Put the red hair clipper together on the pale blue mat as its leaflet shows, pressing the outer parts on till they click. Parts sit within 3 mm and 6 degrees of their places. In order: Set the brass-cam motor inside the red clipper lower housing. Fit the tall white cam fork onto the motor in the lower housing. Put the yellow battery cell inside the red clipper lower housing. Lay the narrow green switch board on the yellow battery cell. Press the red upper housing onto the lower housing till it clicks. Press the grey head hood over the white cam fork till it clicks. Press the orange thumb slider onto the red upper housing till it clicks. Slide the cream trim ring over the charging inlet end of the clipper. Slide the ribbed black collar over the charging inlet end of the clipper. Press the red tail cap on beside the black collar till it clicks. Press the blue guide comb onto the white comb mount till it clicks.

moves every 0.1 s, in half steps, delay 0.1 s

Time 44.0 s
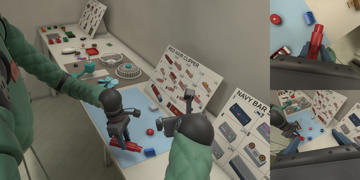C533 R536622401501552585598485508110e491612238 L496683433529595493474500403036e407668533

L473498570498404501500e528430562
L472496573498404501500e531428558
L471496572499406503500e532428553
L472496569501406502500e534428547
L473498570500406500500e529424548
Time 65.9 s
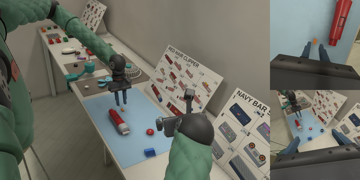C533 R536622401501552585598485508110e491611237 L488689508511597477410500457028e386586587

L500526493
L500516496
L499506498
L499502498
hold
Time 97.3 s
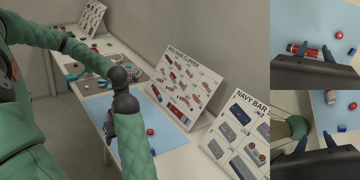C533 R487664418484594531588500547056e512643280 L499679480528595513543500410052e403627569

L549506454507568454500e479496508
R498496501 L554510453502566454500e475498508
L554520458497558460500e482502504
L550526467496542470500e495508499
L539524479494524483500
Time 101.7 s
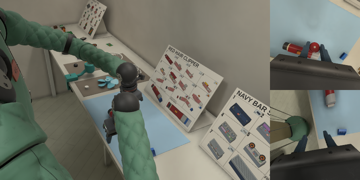C533 R487665424484594531588500547056e513647288 L502676481512599509564499424034e408628567

R493520605503500501500 L436498548458426530500
R495520604 L436498546454428521500e384492528
R495522604 L438498547453428515500
R495522604503502501500e496536605 L438498547451428509500
R497524603e492530603 L439498546448428503500
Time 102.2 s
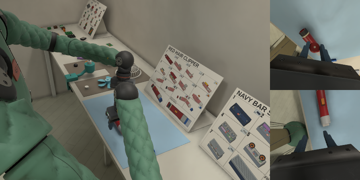C533 R486672451483593531588500547056e515658316 L487676494495596471598499479034e381627573

R496524598e493524596 L442502543451430497500
R497524591e494516590 L446510538455434492500
R495526573503500501500 L457534526463444490500
R497524553 L472556512472458489500
R498520532 L490564499486476492500
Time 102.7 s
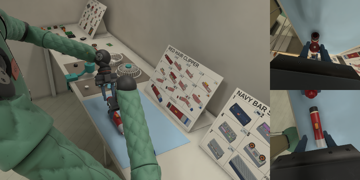C533 R485679475482593532588501547056e513664338 L473679505524576440593500537034e342614577

R498516515502500499500 L499558491
R498508504 L504542491
L502526492
L500510496500500500500
hold
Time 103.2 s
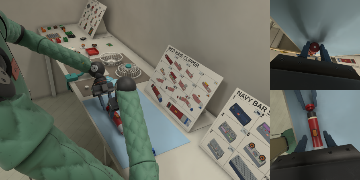C533 R484682480482593533588500547056e512665342 L472692504533571438588500547034e338618574

hold
hold
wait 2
R501498497
R501496495 L500496496
hold
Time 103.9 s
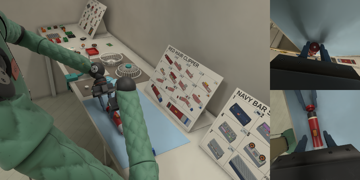C533 R484682480482593533588500547056e512665342 L472693504533571438588500547034e338619574

hold
hold
R498514504
R494530509
R491542512
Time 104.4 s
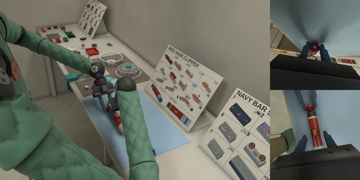C533 R485683480483593533588500547056e512665342 L472693504533571438588500547034e338619574

R493540511
R494534509
R494522506
R497510502
hold
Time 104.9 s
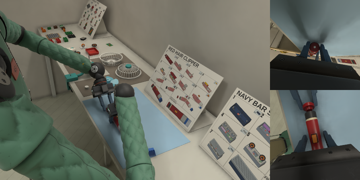C533 R483693483482593533588500547056e509668343 L472693504533571438588500547034e338619574

R501498497
R501498497500500500470
hold
R499496498
hold
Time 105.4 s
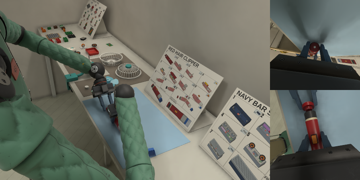C533 R483693483482593533588500547037e509668343 L472693504533571438588500547034e338619574

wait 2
L504498491
L508498483
R499496498 L509498480
R498496501 L507496484
R494496506 L507496484
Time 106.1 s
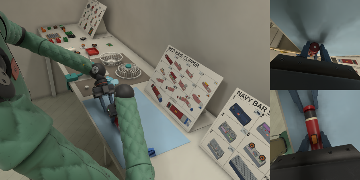C533 R483693484482593533588500547037e509668343 L473693501533571438588500547034e339621573

R491496512 L507496481
R487498517 L510496475
R483498522 L512496469
L511496468
R482498520
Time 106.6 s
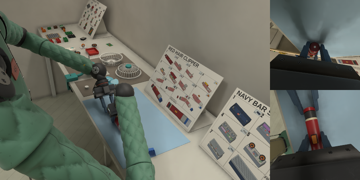C533 R483693484484594531589500547037e509668345 L474693501532573440588500547035e341622573

hold
hold
R490500506e489510505 L503498482
R495500496 L498498492
R499500494 L497498495
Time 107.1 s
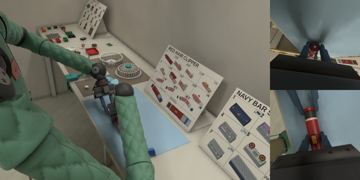C533 R483693484483593532589500546037e509668345 L474693501533572439588500547034e340621573

R500498496503498501519 L496496498499502498500
L497496499
hold
hold
R500494496
R501478490
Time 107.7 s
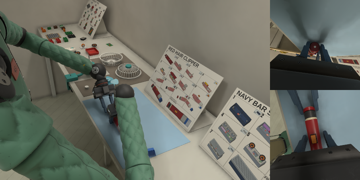C533 R483693484483593533588500547056e508669343 L474693501533571438589500546034e340621573

R506458482
R512436474
R521426461500502500500
R537440442497504499500
R550468425497508499500e518478437
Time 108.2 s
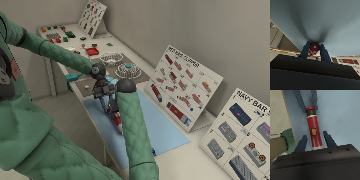C533 R486682479483593533589499546056e513665340 L474693501533571438589500547034e340621573

R563486410496510498500e510480417
R563496408496512498500
R566500408496512498500
R564502409495510499500
R565500411495510499500
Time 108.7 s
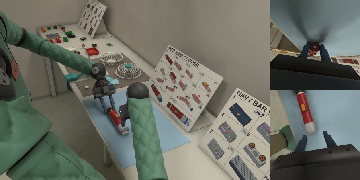C533 R501678458487594532592499539056e516658319 L474693501533571438588500547034e340621573

R564502412495512499500
R562506413496512498500
R558510418497510499500
R547520439497508499500
R532530460497506499500
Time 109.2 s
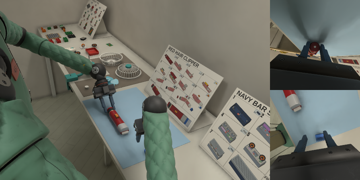C533 R517680436491595529596500530056e515649296 L474693501533571438588500547034e340621573

R516530483e489508493
R504520495
R498508501
hold
hold
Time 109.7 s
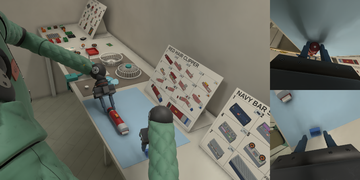C533 R521686431492596528596500527056e513649291 L474693501533571438589500547034e340621573

hold
R498510501
R499524505500498500500
R496534509
R496532509
R496526505
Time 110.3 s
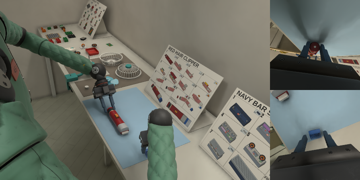C533 R521691433492596528596500528056e512651292 L474693501533571438589500547034e340621573

R498518501
R500508500
hold
R499498498
R499498498500500500475
hold
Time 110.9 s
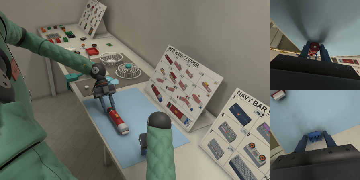C533 R521695434492596528596500528056e511652293 L474693501533571438588500547034e340621573

hold
hold
hold
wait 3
R498478497
R498456497
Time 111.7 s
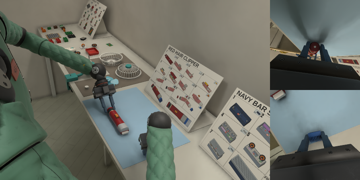C533 R521695434492596528596500528040e511652294 L474693501533571438588500547034e340621573

R496432500500498500500
R486422508500496500500
R460438531500490500500
R436468553500482500500
R421494567500478500500
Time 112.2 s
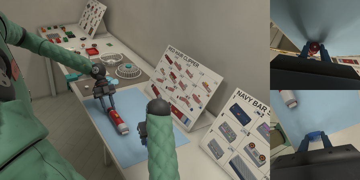C533 R518680436491596528595500531040e516650297 L474693501533571438588500547034e340621573

R420504569500478500500
R431528560500484500500
R447548548500488500500
R467558530e477534535
R484548517
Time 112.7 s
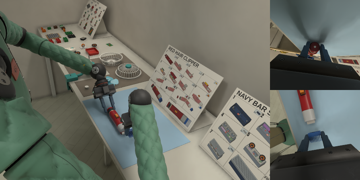C533 R500685453487596525589500546040e516657315 L474693501533571438589500546034e340621573

R492534507
R497520502
hold
hold
R499496498
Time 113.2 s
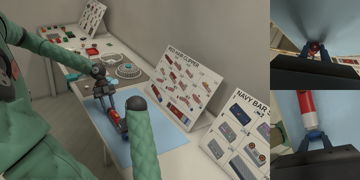C533 R498694455487596525589500547040e513661317 L474693501533571438588500547034e340621573

hold
R497498499
R494498501
R488498507503502501500
R487498510
R490498511
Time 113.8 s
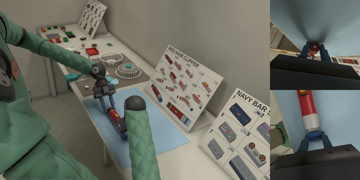C533 R496694457487596526589500546040e512662318 L474693501533571438589500547034e340621573

R493496511
R491496512 L501498495
R491498512 L504498491
R491498512500500500500 L505496485
R488498519 L509496476
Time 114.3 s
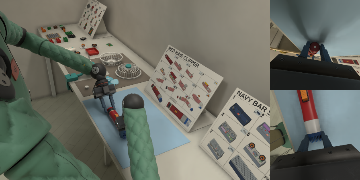C533 R495694460487596526589500545040e512663321 L474693501533572438589500547034e340622573

R485498521 L510496470
L511498468
L511498468496500498500
hold
hold
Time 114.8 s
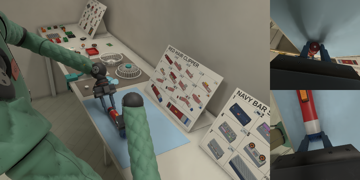C533 R495694460488597523589500545040e513663323 L474692501532574440588500548034e341621574

R490498506 L502500480
R495498496 L497500490
R499498494 L497500495
R499498494504498502514 L498498497499502498514
hold
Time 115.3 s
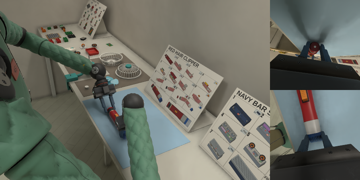C533 R495694460487596525589500545040e512663322 L474693501533572439588500548034e340621573

L497498499
hold
R499494498 L497496499
R501480495 L492484510
R504462488 L486468523
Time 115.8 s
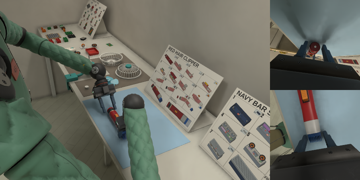C533 R495693459486596526589500546054e512662321 L473692501533572439588500547048e340621573

R508440479 L477448540500500500500
R513424471 L470432551
R518418464e523474484 L467424557
R521426457 L469424556
R519440458 L474436546
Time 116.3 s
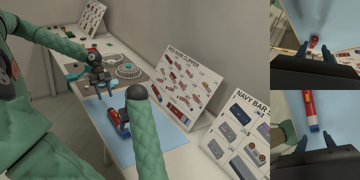C533 R498677453486596526589500546054e517657318 L467678513533572439588500547048e332606577

R515456467 L480450536
R510472478 L487466524
R506484487 L492480514
R504490491 L496490505
hold
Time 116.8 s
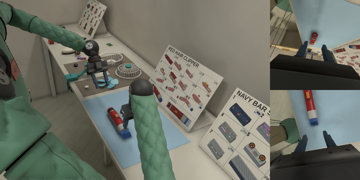C533 R501669447486596526589500546054e520652312 L463669521533572439588500547048e327593579

hold
hold
hold
hold
hold
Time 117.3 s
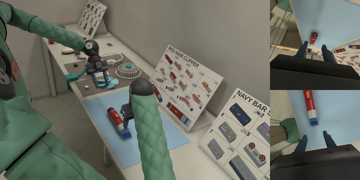C533 R501668447486596526589500546054e520652312 L463668521533572438588500547048e327592580

hold
R499498498
hold
hold
hold
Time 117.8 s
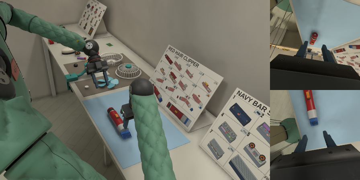C533 R501669447486596526589500546054e520652312 L463668521533572438588500547048e327592580

done
